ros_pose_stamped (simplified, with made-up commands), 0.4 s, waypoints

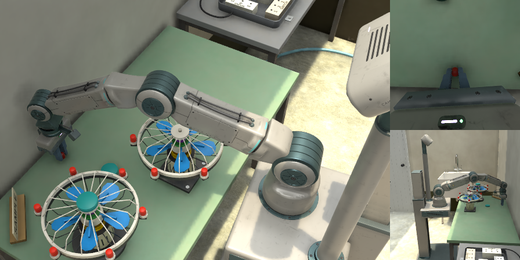R 749 88 17, 0 0 -100, 2 100 0, 16. Base. Camera 34 746 1199, 24 -59 -77, -93 -37 0
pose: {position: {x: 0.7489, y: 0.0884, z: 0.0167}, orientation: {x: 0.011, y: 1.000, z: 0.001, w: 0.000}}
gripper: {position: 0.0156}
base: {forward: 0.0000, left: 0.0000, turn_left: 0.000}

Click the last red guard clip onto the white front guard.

pose: {position: {x: 0.7489, y: 0.0882, z: 0.0265}, orientation: {x: 0.011, y: 1.000, z: 0.001, w: 0.001}}
gripper: {position: 0.0005}
